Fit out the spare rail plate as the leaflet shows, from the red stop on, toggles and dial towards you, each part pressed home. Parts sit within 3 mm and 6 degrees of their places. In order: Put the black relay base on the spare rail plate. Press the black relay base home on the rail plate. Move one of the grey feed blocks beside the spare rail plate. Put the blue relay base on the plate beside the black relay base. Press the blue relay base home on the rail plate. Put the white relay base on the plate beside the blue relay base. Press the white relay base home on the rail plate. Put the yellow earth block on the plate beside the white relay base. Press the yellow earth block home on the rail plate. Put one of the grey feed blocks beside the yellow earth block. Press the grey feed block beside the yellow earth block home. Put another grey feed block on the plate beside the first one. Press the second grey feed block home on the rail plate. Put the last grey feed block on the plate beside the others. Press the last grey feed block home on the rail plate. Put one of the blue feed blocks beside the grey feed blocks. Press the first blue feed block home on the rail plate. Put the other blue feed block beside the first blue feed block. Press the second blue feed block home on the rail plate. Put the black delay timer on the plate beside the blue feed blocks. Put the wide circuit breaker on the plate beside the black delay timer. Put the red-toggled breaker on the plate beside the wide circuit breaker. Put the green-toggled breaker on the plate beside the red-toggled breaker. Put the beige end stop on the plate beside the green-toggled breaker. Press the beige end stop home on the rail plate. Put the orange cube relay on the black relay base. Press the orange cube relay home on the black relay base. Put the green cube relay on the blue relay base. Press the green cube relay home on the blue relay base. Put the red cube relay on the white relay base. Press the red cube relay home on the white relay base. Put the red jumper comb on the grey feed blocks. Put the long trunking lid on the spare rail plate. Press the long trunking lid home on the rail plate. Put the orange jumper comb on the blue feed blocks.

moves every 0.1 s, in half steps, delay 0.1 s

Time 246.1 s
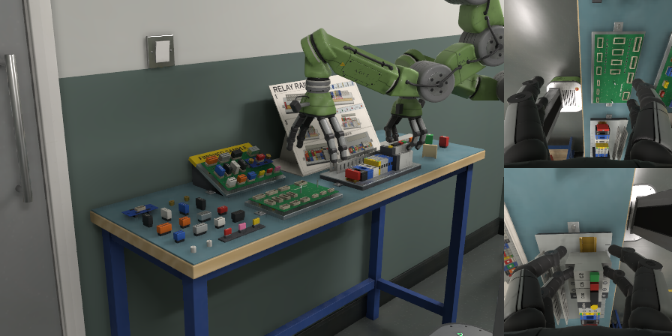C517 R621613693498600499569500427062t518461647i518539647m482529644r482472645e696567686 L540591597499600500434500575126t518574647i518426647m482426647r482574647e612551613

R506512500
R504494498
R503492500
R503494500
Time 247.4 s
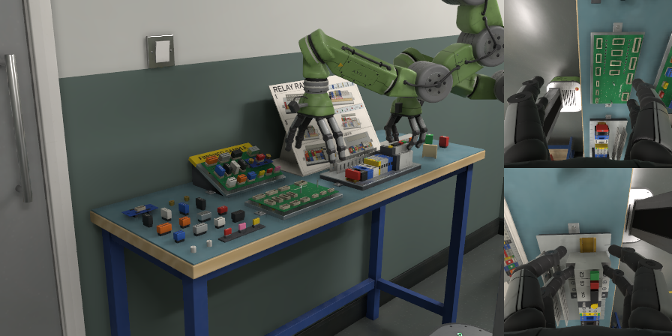C517 R621612694501600500569499427062t518461647i518539647m482530647r482471647e695566686 L539592597500600500434500575126t518574647i518426647m482426647r482574647e612551612

Rm500498500
Rm500511500r500488500
Rm500512500
Rm500512500r500489500
Rm500503499r500497499
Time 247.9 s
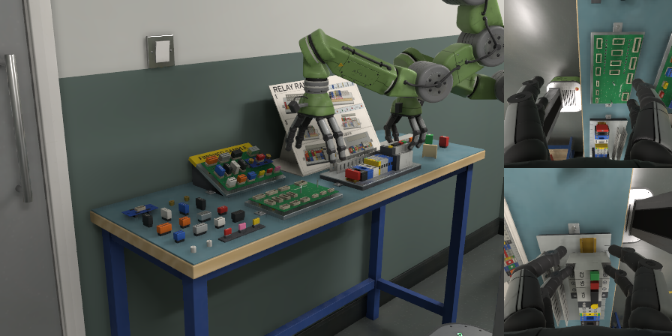C517 R621612694501600500569499427062t518461647i518539647m482537647r482463647e695566686 L539592597500600500434500575126t518574647i518426647m482426647r482574647e612551612

Rm500498499r500501499
Rr500503500
Rm500498500
hold
Rm500499500
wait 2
R503488500i500501500m500501500r500498500
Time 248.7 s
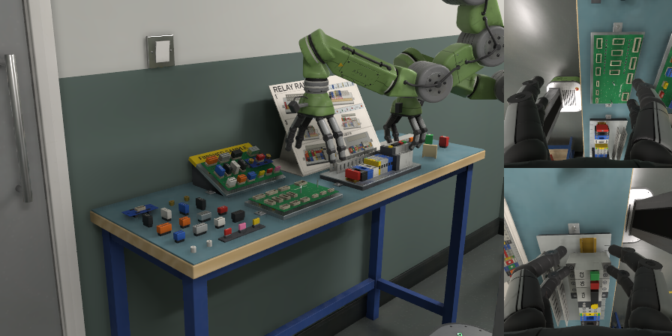C517 R621612694501600500569499427061t518461647i518539647m482538647r482462647e695566686 L539592597500600500434500575126t518574647i518426647m482426647r482574647e612551612

R504478501
R510480507500498500500
R520488516500494500500m500501500
R535494533500488500500
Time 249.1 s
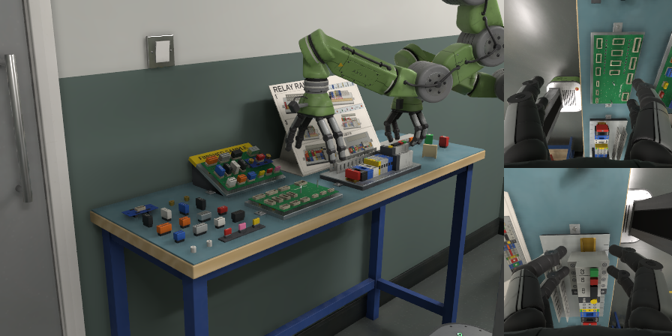C517 R622609695501600500569499428062t518461647i518539647m482539647r482461647e695565686 L539592597500600500434500575126t518574647i518426647m482426647r482574647e612551612

R551498548500484500500
R568502565501478501500
R578504574501474501500
R584510580501472501500
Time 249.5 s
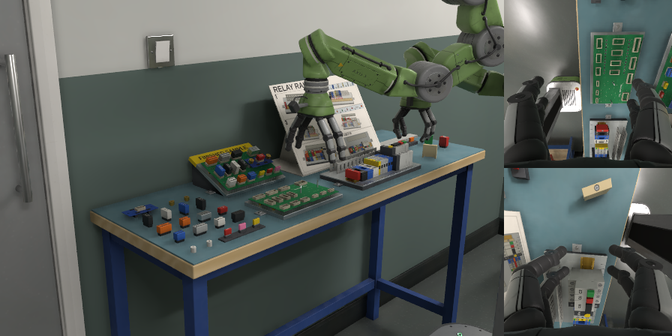C517 R633609705500600500578500437062t518461647i518539647m482539647r482461647e703565685 L539592597500600500434500575126t518574647i518426647m482426647r482574647e612551612

R583518578500474500500
R574524570501476499500
R560524559501480499500
R542520543503486500500
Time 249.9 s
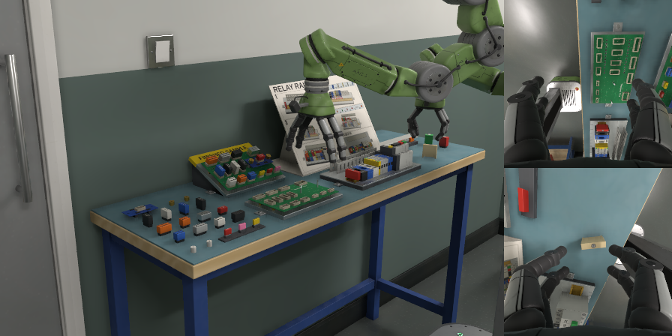C517 R648612721499600499588500452062t518461647i518539647m482539647r482461647e711563680 L539592597500600500434500575126t518574647i518426647m482426647r482574647e612551612

R528512526503492500500
R514506511501496499500
hold
hold
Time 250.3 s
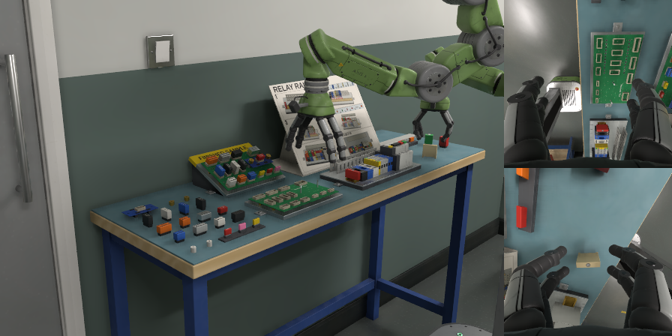C517 R653615725500600499590500457062t518461647i518539647m482539647r482461647e712563677 L539592597500600500434500575126t518574647i518426647m482426647r482574647e612551612

hold
R500510500501498501500
R500522500
R501528499
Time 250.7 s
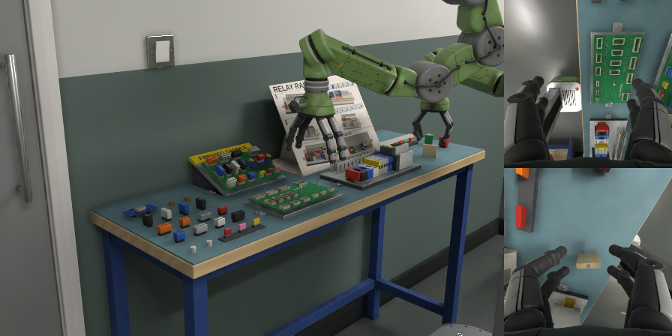C517 R653616725500600500591500458062t518461647i518539647m482539647r482461647e712564678 L539592597500600500434500575126t518574647i518426647m482426647r482574647e612551612

R503528500501500499500
R503524500
R503518500
hold
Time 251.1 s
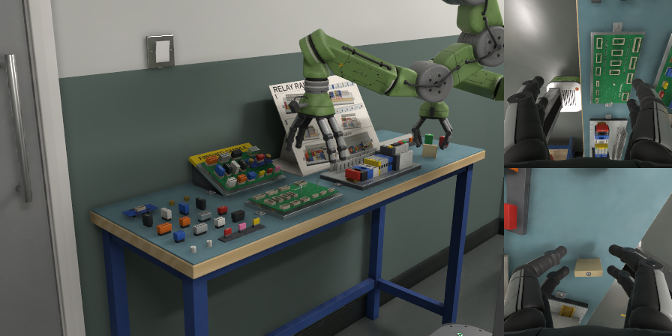C517 R653621725500600501591500458062t518461647i518539647m482539647r482461647e713565677 L539592597500600500434500575126t518574647i518426647m482426647r482574647e612551612

hold
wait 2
Rm500490500r500510500
Rm500489500r500511500
Rr500510500
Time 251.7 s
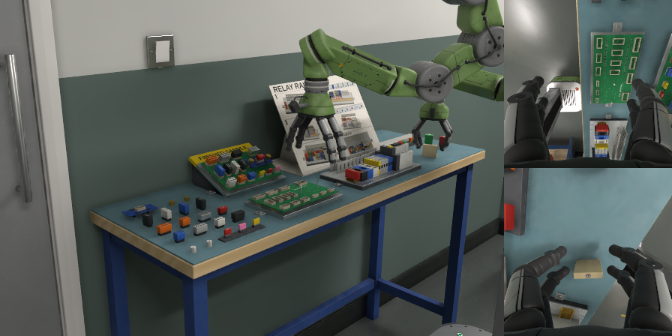C517 R653622725500600501591500458062t518461647i518539647m482537647r482462647e713565677 L539592597500600500434500575126t518574647i518426647m482426647r482574647e612551612

hold
Rm500497500
Rm500495500r500505499
Rm500493499r500506498
Rm500491499r500508498
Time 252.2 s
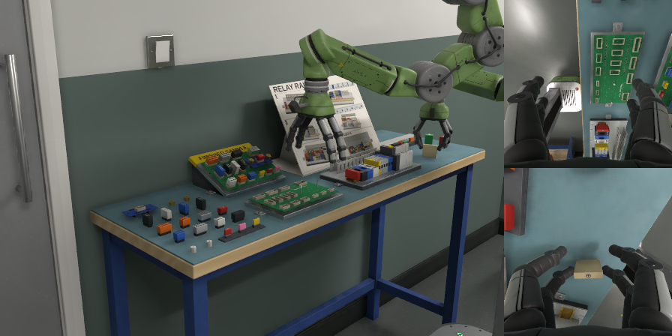C517 R653622725500600501591500458062t518461647i518539647m482529647r482471647e713565677 L539592597500600500434500575126t518574647i518426647m482426647r482574647e612551612

Rm500490498r500509498
Rm500489498r500510498
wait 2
R501488499
R498474496
R487460485500506500500
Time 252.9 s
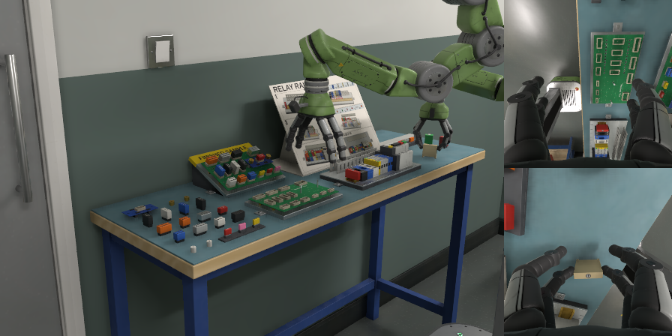C517 R653621725500600501591500458062t518461647i518539647m482529647r482471647e713565677 L539592597500600500434500575126t518574647i518426647m482426647r482574647e612551612

R472454471500512500500
R454464453500520500500
R439480437500526500500
R427494423500530500500
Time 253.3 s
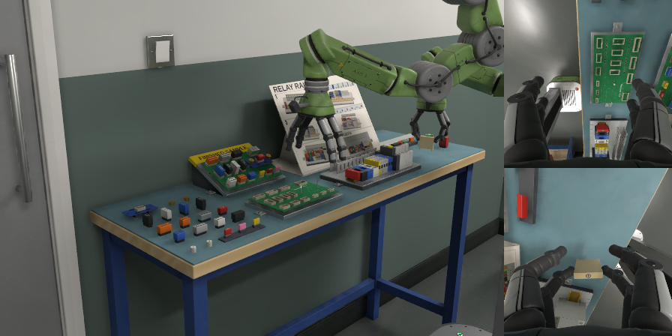C517 R647613720500600501587500451062t518461647i518539647m482529647r482471647e712564680 L539592597500600500434500575126t518574647i518426647m482426647r482574647e612551612

R423498419499532501500
R427502426499530501500
R439502437499526501500
R458506454499518501500
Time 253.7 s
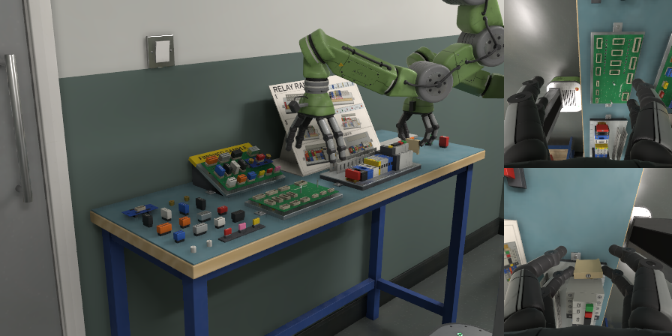C517 R632613704501600502575501433062t518461647i518539647m482529647r482471647e705566685 L539592597500600500434500575126t518574647i518426647m482426647r482574647e612551612

R477510472497512500500
R491508489
hold
hold
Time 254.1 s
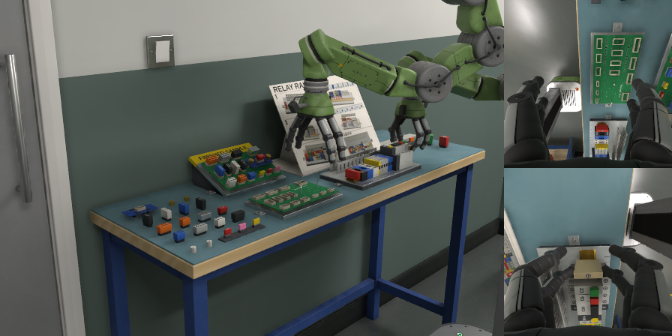C517 R625614697502600501568500427062t518461647i518539647m482529647r482471647e699567686 L539592597500600500434500575126t518574647i518426647m482426647r482574647e612551612

R503500500
hold
R498504496
R496506496499500501500
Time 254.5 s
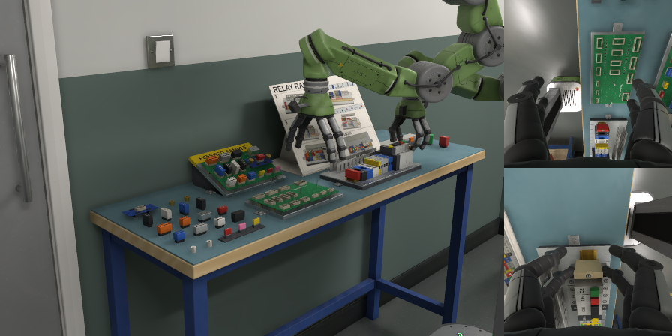C517 R625615697501600501568500427062t518461647i518539647m482529647r482471647e699567686 L539592597500600500434500575126t518574647i518426647m482426647r482574647e612551612

R497508497
R501508499
R503506500
R503504500
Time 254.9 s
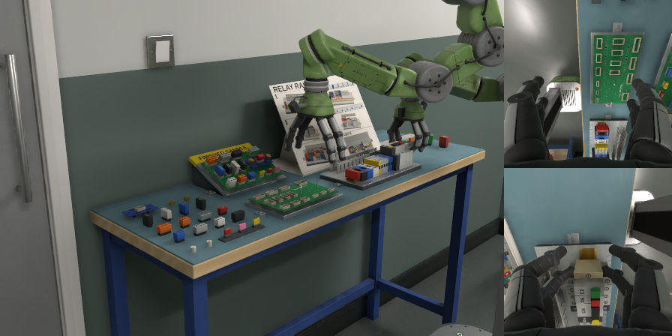C517 R624616697501600500568499427062t518461647i518539647m482529647r482471647e699568686 L539592597500600500434500575126t518574647i518426647m482426647r482574647e612551612

R503504500
R503504500
hold
hold
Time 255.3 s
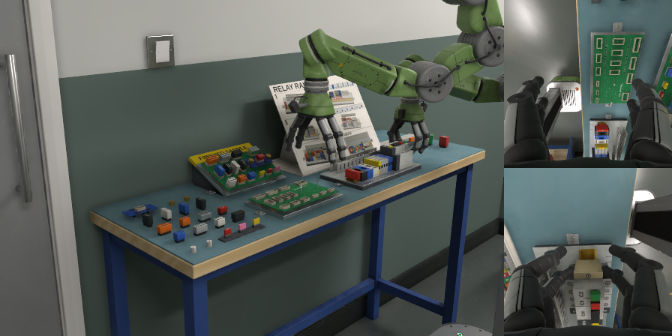C517 R624617696501600500568500427062t518461647i518539647m482529647r482471647e699568686 L539592597500600500434500575126t518574647i518426647m482426647r482574647e612551612

hold
R503500500m500512500r500488500
hold
Rm500513500r500487500
Rm500506500r500495500
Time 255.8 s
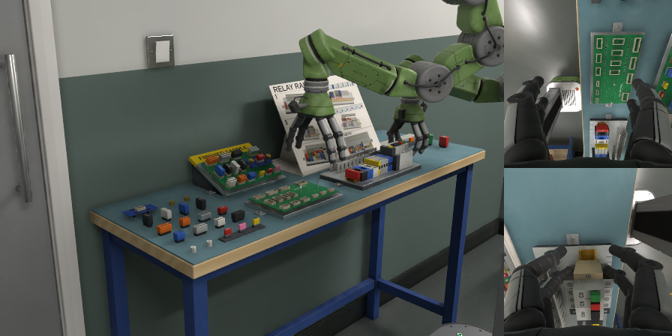C517 R624618697501600500568500427062t518461647i518539647m482536647r482464647e699568686 L539592597500600500434500575126t518574647i518426647m482426647r482574647e612551612

Rm500500499r500501500
Rm500497500r500503500
Rm500497500r500503500
Rm500498500
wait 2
R503472500t500506500i500494500m500495500r500505500
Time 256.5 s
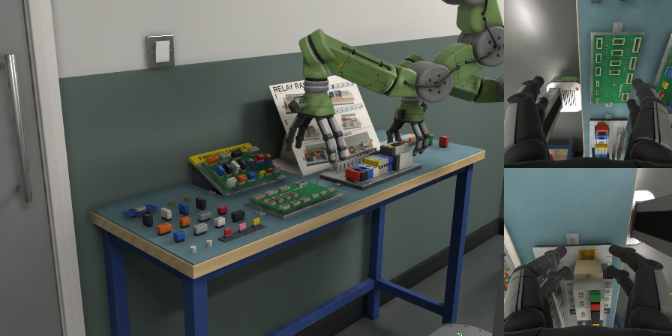C517 R624618697501600500568500427062t518461647i518539647m482538647r482462647e699568686 L539592597500600500434500575126t518574647i518426647m482426647r482574647e612551612

R503450500t500511500i500489500m500489500r500511500
R503458500t500512500i500488500m500488500r500512500
R503484500t500512500i500488500m500488500r500512500
Rt500512500i500487500m500488500r500512500
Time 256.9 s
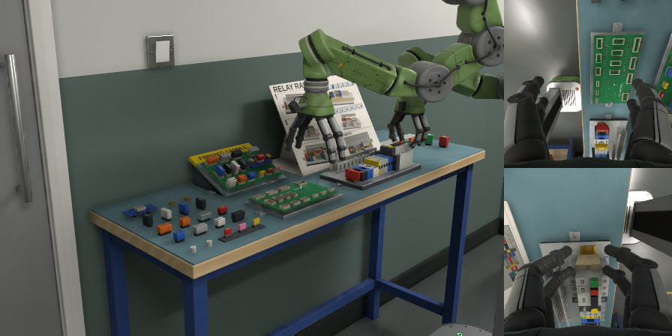C517 R624611696500600500568500427044t518471647i518530647m482529647r482470647e698566686 L539592597500600500434500575126t518574647i518426647m482426647r482574647e612551612

Rt500504499i500494498m500493498r500506498
Rt500512495i500481493m500481493r500519493
R503502500t500502500i500497500m500498500r500503500
R503502500501498501500t500508498i500489497m500490497r500510497
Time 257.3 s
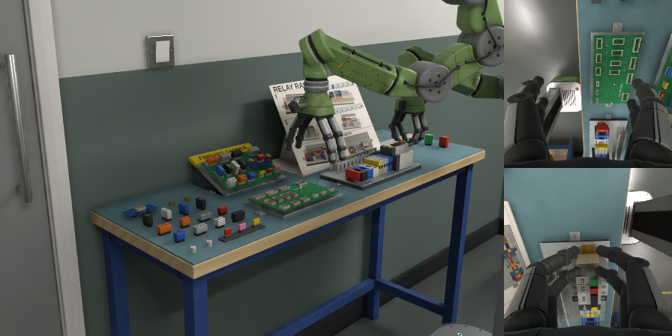C517 R624611697501600500568500427019t518482645i518517645m482516645r482484645e698566686 L539592597500600500434500575126t518574647i518426647m482426647r482574647e612551612

Rt500496502i500505503m500506503r500494503
hold
Rt500496502
hold
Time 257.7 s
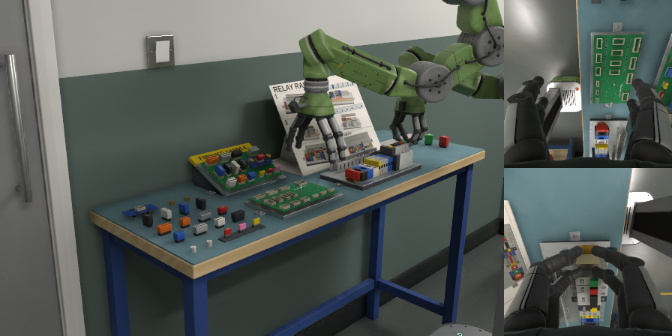C517 R624611696500600501569500427015t518484646i518515645m482515645r482485645e699566686 L539592597500600500434500575126t518574647i518426647m482426647r482574647e612551612

R501500499
R501504499
R503508500
R503512500
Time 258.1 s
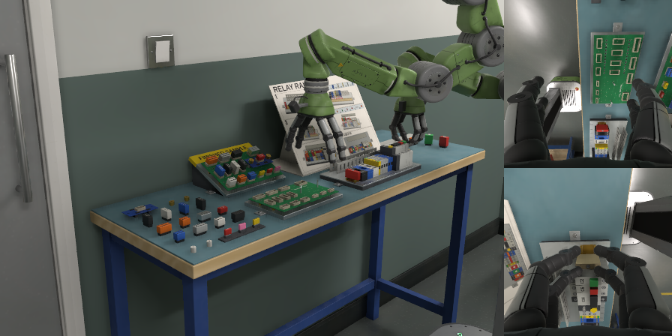C517 R624611696500600501569500427018t518483646i518517646m482517646r482483646e698566686 L539592597500600500434500575126t518574647i518426647m482426647r482574647e612551612

R503516500
R504518501
R506524500
R506530500r500499501
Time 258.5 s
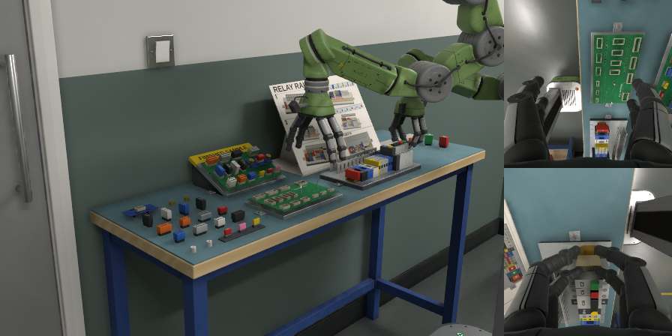C517 R624613696499600501569501427018t518483646i518517646m482517645r482483646e699567686 L539592597500600500434500575126t518574647i518426647m482426647r482574647e612551612

R506534500m500500502
Rm500500503r500499502
Rr500499503
Rm500500504
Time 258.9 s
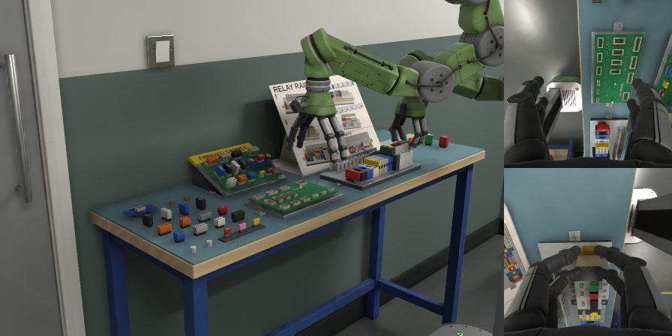C517 R624614696498600500569502427018t518483647i518517646m482518644r482483645e699567686 L540591597499600500434500575126t518574647i518426647m482426647r482574647e612551613

hold
R506528500t500496500i500505500m500504504r500494503
R504514501t500490500i500510500m500512504r500487503
R503496503t500488500i500513500m500518504r500481503
R500484511501502496500m500521503r500479502
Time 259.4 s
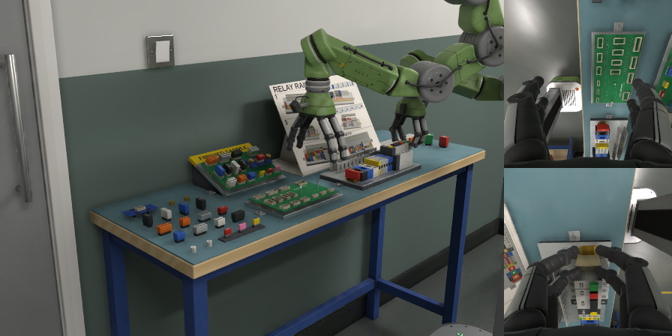C517 R624613696498600500569501427027t518478647i518521646m482517645r482482646e699567686 L540591597499600500434500575126t518574647i518426647m482426647r482574647e612551612

R501476525501506499500m500520502r500484501
R500476550501512499500m500504499r500499499
R499480571500516500500m500496498r500505499
R497488593500522500500m500493498r500506499
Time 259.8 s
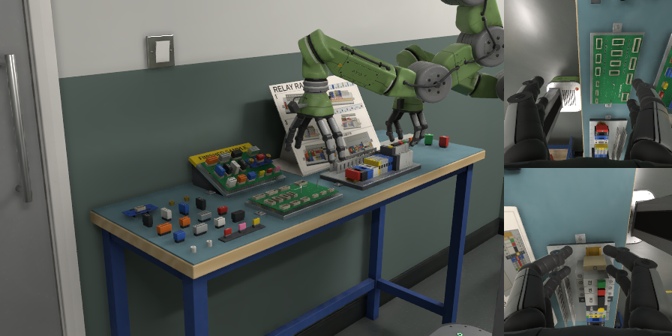C517 R624610702500600500565500424045t518470647i518531646m482538649r482463648e697566686 L539592597500600500434500575126t518574647i518426647m482426647r482574647e612551612

R493496609500526500500
R490500618503528500500
R490500618503528500500
R490498618503528500500
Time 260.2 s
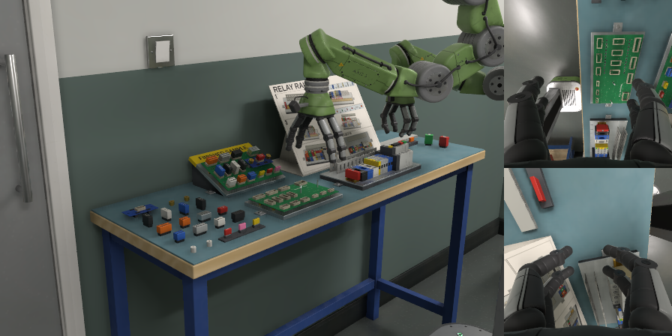C517 R622608723500600500551500414045t518470647i518531646m482531647r482469647e690564691 L539592597500600500434500575126t518574647i518426647m482426647r482574647e612551612

R493498618501528501500
R493498618501526501500
R495500616503526500500
R492504616503528500500
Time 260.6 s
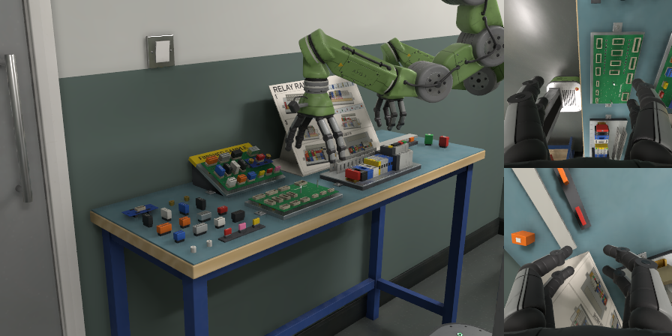C517 R620608747500600499534499406045t518470647i518531646m482531647r482469647e680562702 L539592597500600500434500575126t518574647i518426647m482426647r482574647e612551612

R492512613503528500500
R493524603501524501500
R494534588501520501500
R496532560501514501500
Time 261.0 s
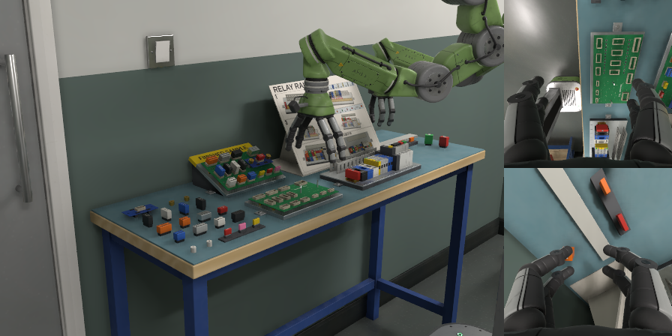C517 R618611770501600500516499401045t518470647i518531646m482531647r482469647e672557716 L539592597500600500434500575126t518574647i518426647m482426647r482574647e612551612

R497522535503510500500
R500512514
R502502504
R501500499501500501500
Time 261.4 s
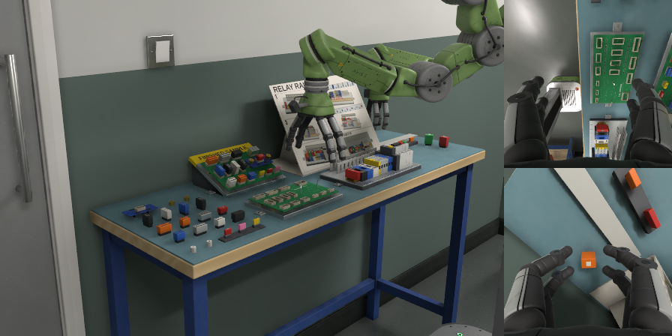C517 R617616779501600500508500400045t518470647i518531646m482531647r482469647e669555723 L539592597500600500434500575126t518574647i518426647m482426647r482574647e612551612

R501498499
R501502499
R501510499500498503500
R503522497
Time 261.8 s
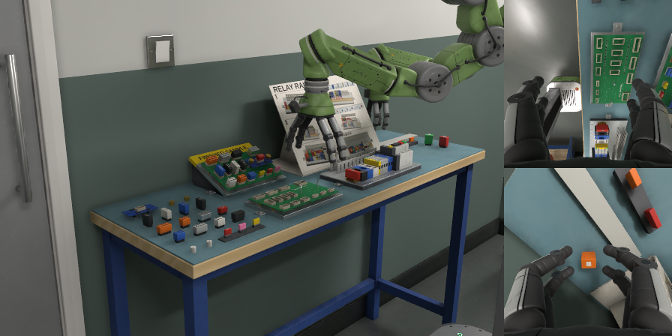C517 R617616779501600500508500400045t518470647i518531646m482531647r482469647e669555722 L539592597500600500434500575126t518574647i518426647m482426647r482574647e612551612

R503528497500498503500
R501530499
R501522499
R503516500
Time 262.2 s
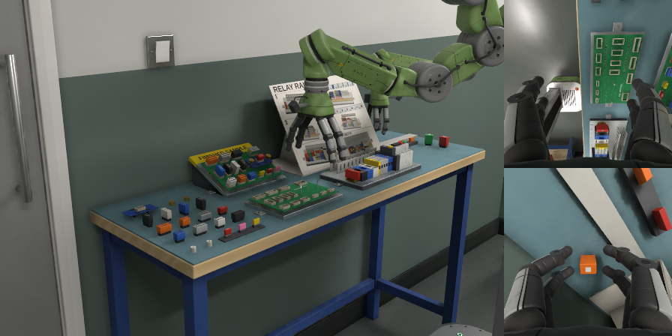C517 R617622779499600500509500400045t518470647i518531646m482531647r482469647e669556722 L539592597500600500434500575126t518574647i518426647m482426647r482574647e612551612

R503506500
hold
hold
hold
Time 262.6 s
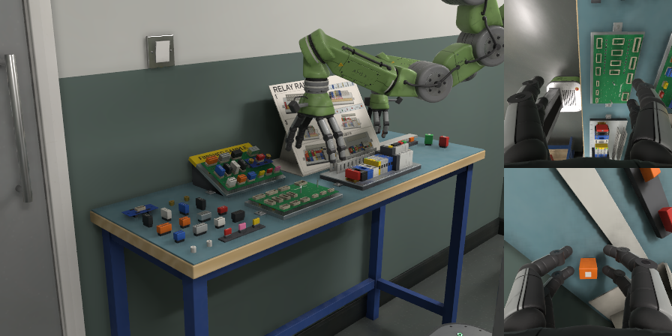C517 R617624779499600500509500400045t518470647i518531646m482531647r482469647e670557722 L539592597500600500434500575126t518574647i518426647m482426647r482574647e612551612

hold
R501498499
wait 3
Rm500491500r500510500
hold
Rm500491500r500510500
Rm500493500r500507500
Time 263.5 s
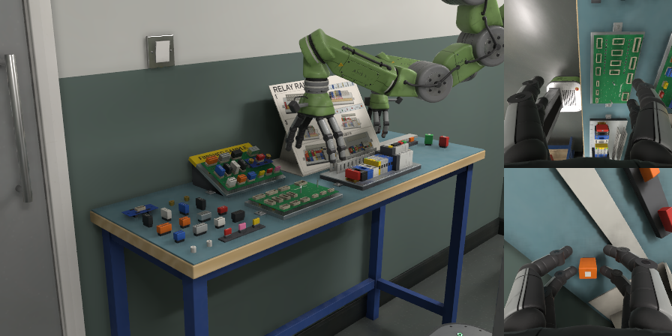C517 R617624779499600500509500400045t518470647i518531646m482525647r482475647e670557722 L539592597500600500434500575126t518574647i518426647m482426647r482574647e612551612

hold
Rm500495500r500504499
Rm500492499r500506498
Rm500490498r500508497
Rm500488497r500510497
Rm500487496r500512496
Rm500486495r500514495
